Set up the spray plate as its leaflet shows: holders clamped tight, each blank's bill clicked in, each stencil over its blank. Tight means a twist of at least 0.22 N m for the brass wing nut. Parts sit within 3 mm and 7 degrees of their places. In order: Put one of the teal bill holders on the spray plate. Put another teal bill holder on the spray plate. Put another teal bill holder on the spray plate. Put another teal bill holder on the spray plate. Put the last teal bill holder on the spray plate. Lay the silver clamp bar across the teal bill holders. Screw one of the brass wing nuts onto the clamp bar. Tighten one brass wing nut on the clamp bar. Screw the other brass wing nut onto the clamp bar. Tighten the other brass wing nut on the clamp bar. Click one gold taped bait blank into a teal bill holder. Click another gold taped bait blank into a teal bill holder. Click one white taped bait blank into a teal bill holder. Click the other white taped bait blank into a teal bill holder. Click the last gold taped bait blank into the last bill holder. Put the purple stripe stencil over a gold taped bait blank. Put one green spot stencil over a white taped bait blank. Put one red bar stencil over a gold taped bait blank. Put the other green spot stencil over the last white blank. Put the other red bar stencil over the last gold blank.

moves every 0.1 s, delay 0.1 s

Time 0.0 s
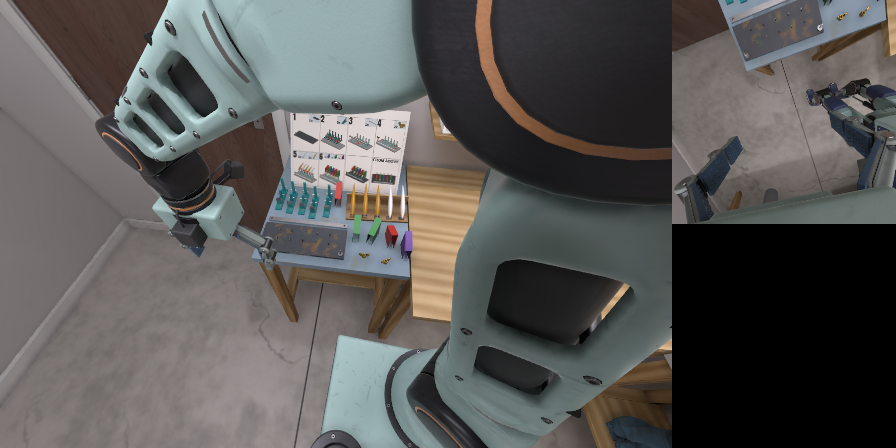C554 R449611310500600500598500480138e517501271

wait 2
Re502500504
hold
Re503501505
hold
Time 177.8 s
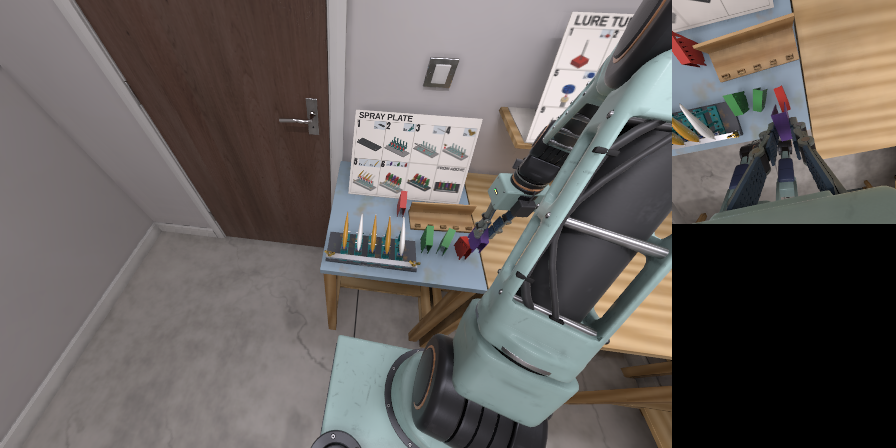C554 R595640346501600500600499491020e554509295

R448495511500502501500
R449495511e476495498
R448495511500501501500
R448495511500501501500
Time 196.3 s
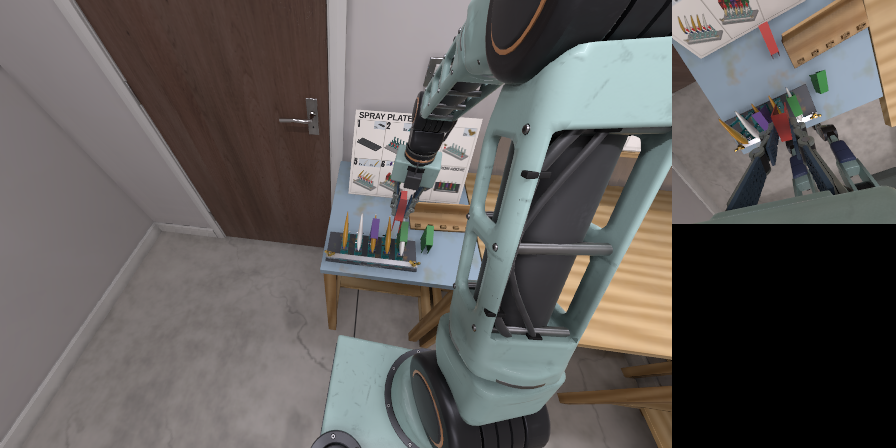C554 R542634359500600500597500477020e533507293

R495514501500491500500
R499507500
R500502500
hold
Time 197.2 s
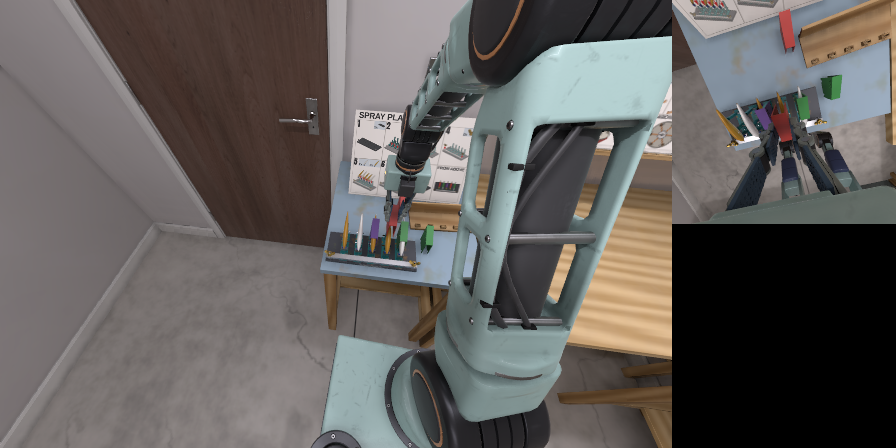C554 R541640359500600500599500486020e533509297

R501515500500500500500
R500519500
R500523500
R500523500
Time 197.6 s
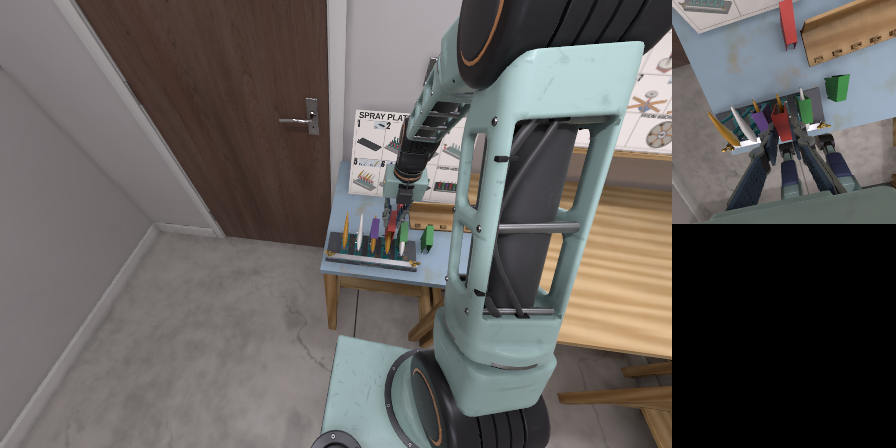C554 R541647359500600500599500486020e533511301

R500521500
R500516500
R500511500
R500507499
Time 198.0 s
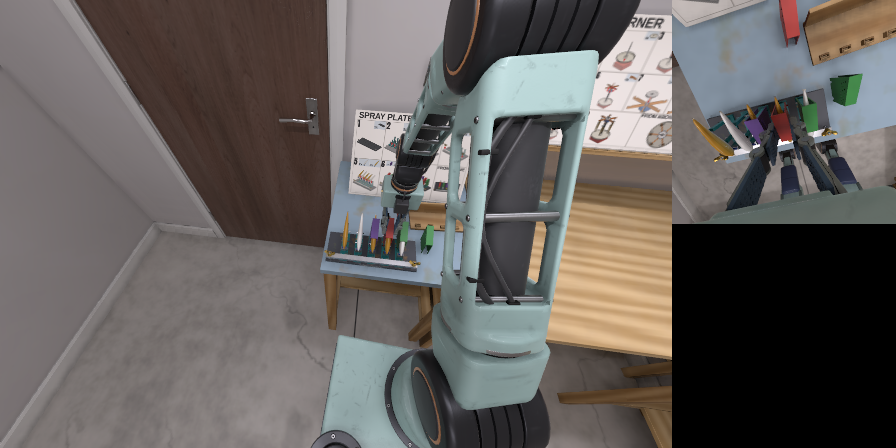C554 R541656359500600500599500486020e533516307

R500506500
hold
hold
hold
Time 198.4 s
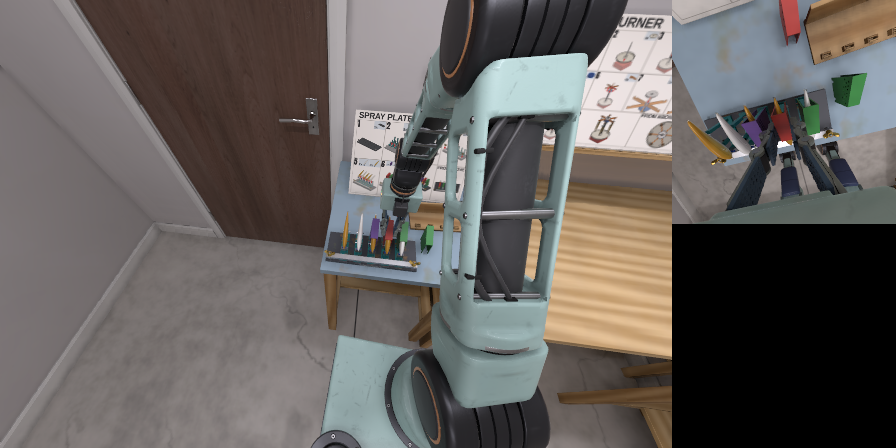C554 R541658359500600500599500486020e533516308

R500500500500500500515
R500500500500500500507
hold
hold
hold
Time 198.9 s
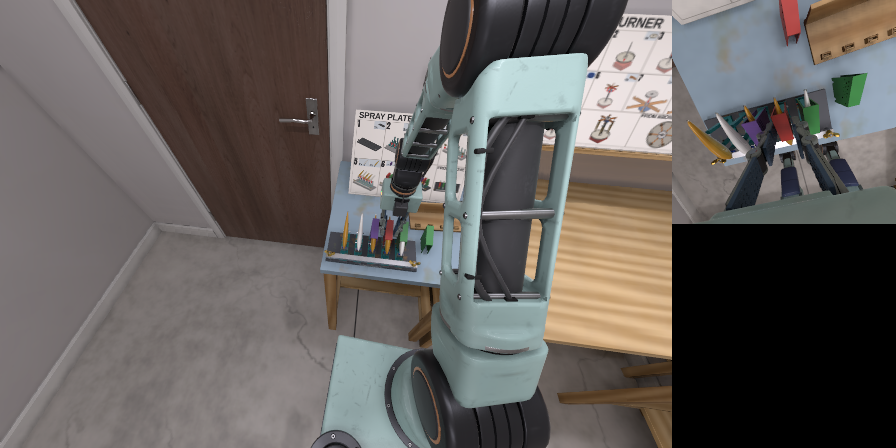C554 R541658359500600500599500486027e533516308

hold
R500493500
R500485500
R500475500
R502470500
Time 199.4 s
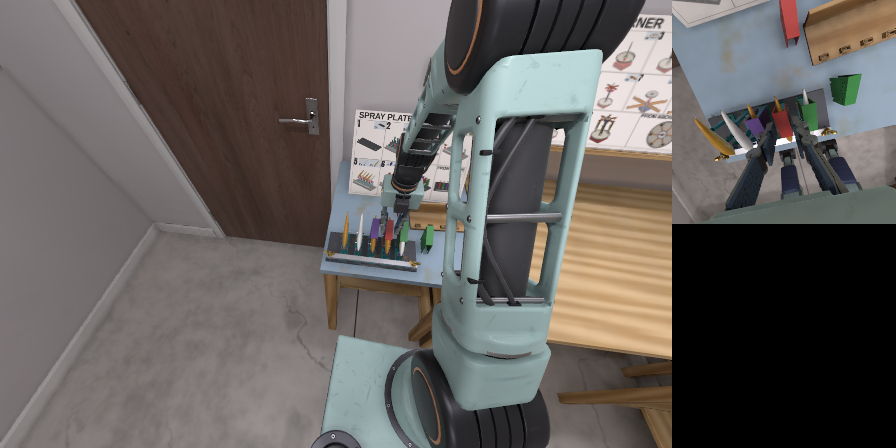C554 R541651359500600500599500486027e533513304

R507474500
R515483500
R527496501e507500500
R538506501
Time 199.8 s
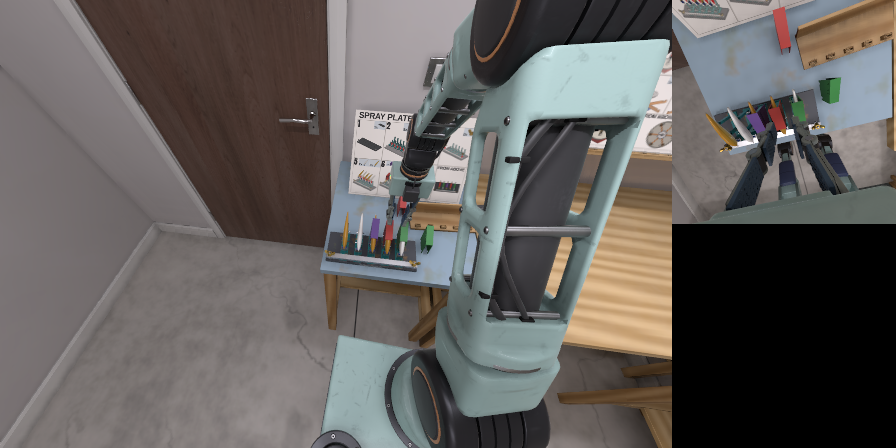C554 R548644359500600500599500486028e535510300

R543512501500501500500
R546513500
R543515499
R538515500
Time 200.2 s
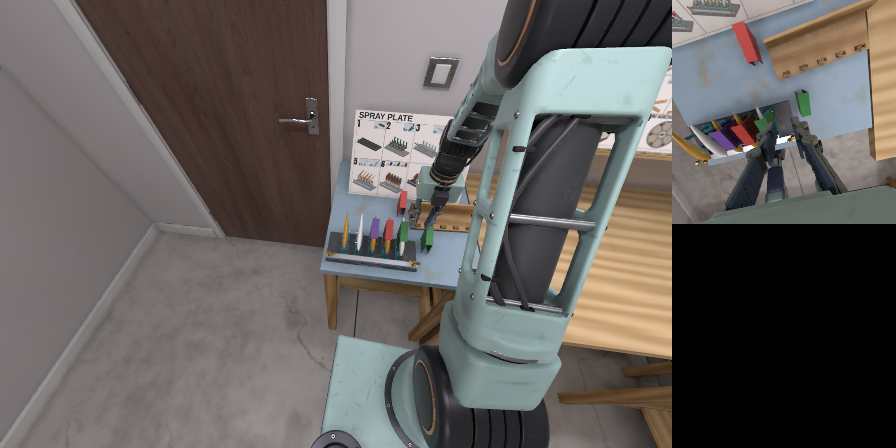C554 R567649359499600500599501485028e544514305

R526516501
R514516500500500499505
R505511500
R501506500
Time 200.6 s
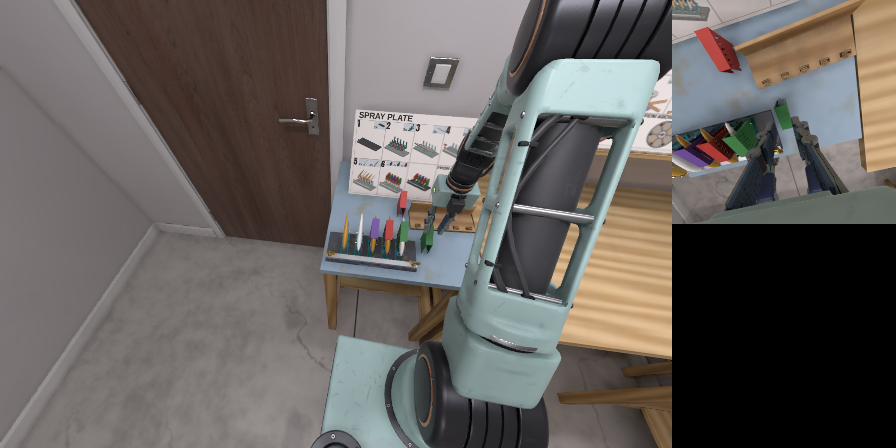C554 R574656359500600500599500485033e549518309

hold
hold
hold
R500506500
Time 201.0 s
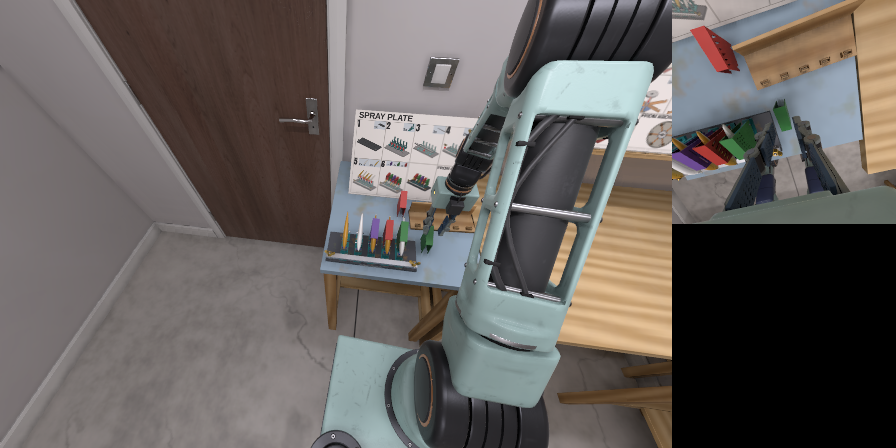C554 R574656359500600500599500485033e548518309

R500513500
R500518500
R500519501
R500515500
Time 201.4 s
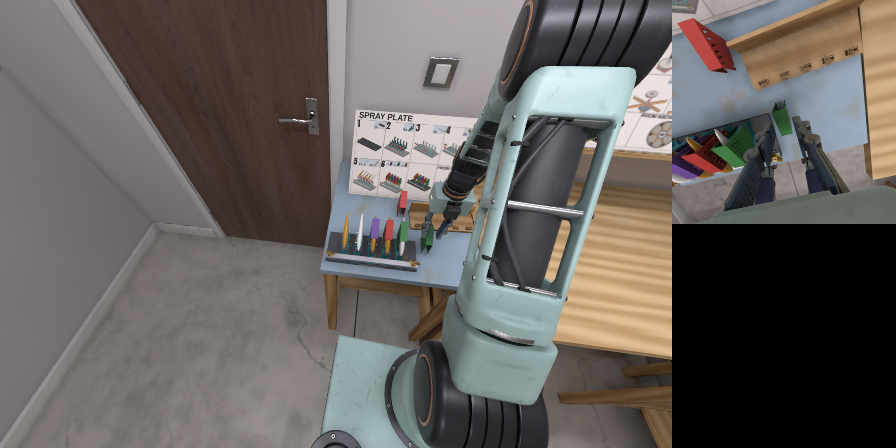C554 R574663359500600500599500485033e550522314

R500508500
R500503500
hold
R500500500
